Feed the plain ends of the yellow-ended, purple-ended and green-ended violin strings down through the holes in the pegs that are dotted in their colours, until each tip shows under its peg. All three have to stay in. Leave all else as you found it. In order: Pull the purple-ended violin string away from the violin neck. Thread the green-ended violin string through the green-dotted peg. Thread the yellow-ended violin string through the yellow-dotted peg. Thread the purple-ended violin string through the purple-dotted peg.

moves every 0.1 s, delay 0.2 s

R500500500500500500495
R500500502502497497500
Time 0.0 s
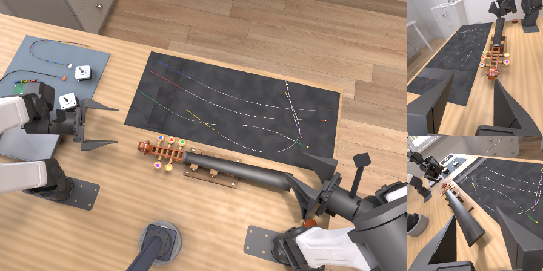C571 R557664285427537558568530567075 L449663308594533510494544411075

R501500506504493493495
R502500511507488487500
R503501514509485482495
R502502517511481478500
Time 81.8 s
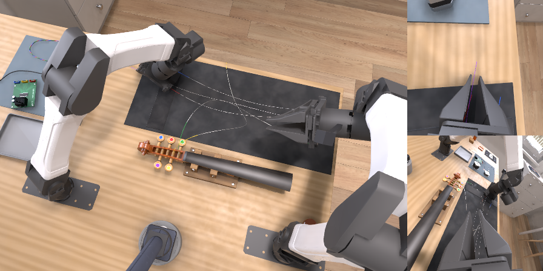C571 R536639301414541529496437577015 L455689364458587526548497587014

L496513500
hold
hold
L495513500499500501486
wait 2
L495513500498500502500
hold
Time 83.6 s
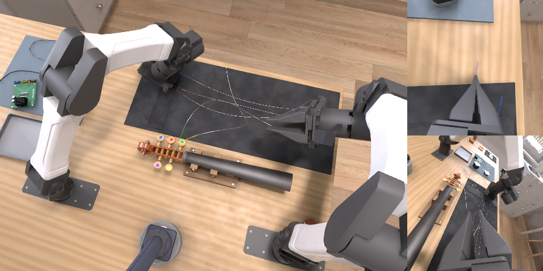C571 R536639301414541529496437577015 L455687363461589524544495590000

L502491501501499496500
hold
hold
hold
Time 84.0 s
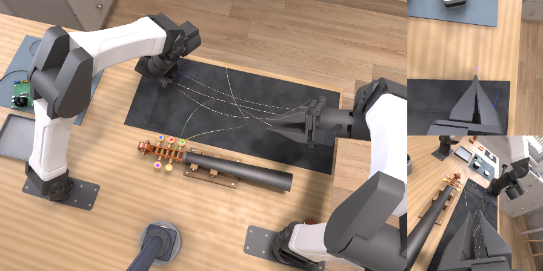C571 R536639301414541529496437577015 L455682361466591523540492591000

hold
hold
hold
hold
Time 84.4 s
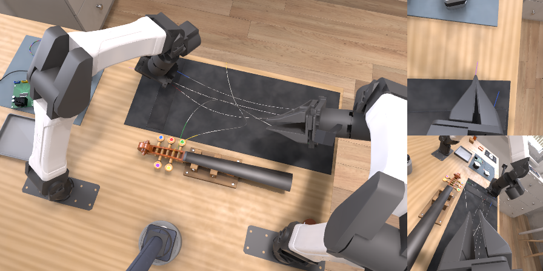C571 R536639301414541529496437577015 L455682361466591523540492591000

hold
hold
hold
hold
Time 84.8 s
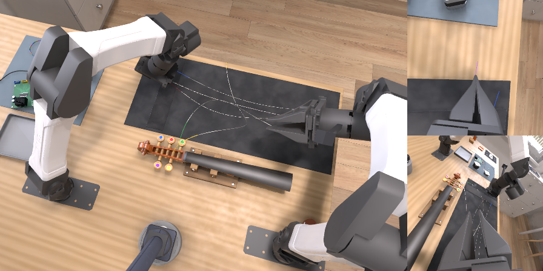C571 R536639301414541529496437577015 L455682361466591523540492591000

hold
hold
hold
hold
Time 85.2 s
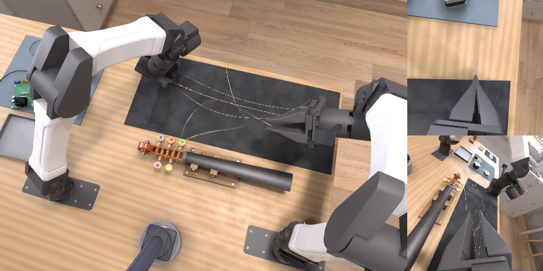C571 R536639301414541529496437577015 L455682361466591523540492591000

hold
L500496502
L500500503
L500503503
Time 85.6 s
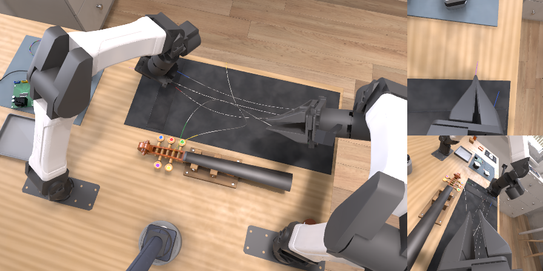C571 R536639301414541529496437577015 L455682361466591523540492591000

L499505502
hold
L499503500
hold
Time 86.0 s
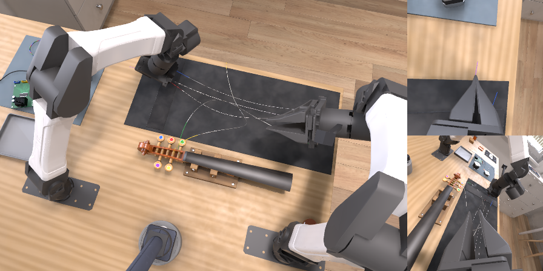C571 R536639301414541529496437577015 L455683362467591524539490591000

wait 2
L499507501499503504500
L498513502498506508500
L497517504498506509500
L500517503499505507514
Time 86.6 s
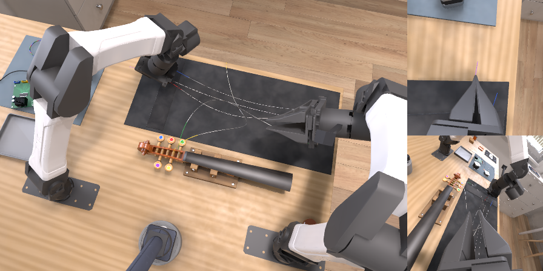C571 R536639301414541529496437577015 L455684363466591524541491591000

L501512502
hold
hold
L501504500499503502500
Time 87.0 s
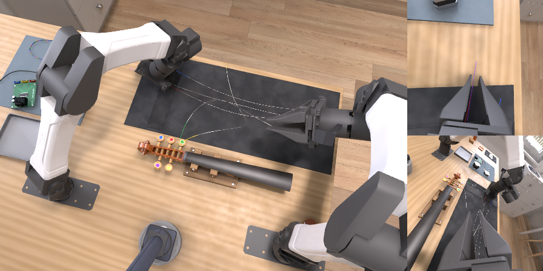C571 R536639301414541529496437577015 L454688364461589525546495589014

L501498500499507503500
L501491501499513503500
L501487501498520500500
L502483502499523497500
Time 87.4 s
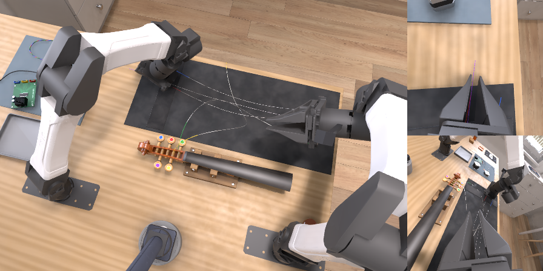C571 R536639301414541529496437577015 L454688364461588526550497587014

L503485502500517495500
hold
hold
L500498499500501499500
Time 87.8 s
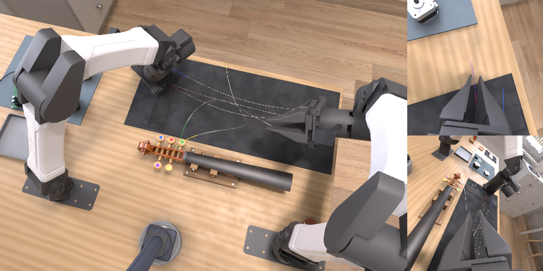C571 R536639301414541529496437577015 L455684364469589532569498572014

hold
L500498500
hold
hold
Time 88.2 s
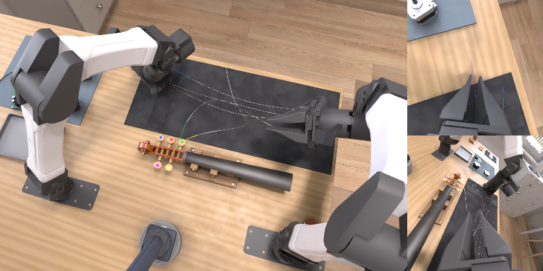C571 R536639301414541529496437577015 L455684364469589532569498572014

hold
hold
hold
hold
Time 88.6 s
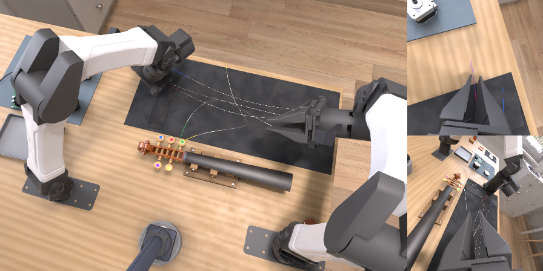C571 R536639301414541529496437577015 L455684364469589532569498572014

L500498500500495498500
L499500500500489498500
L500501502500485497500
L500505502500483498500
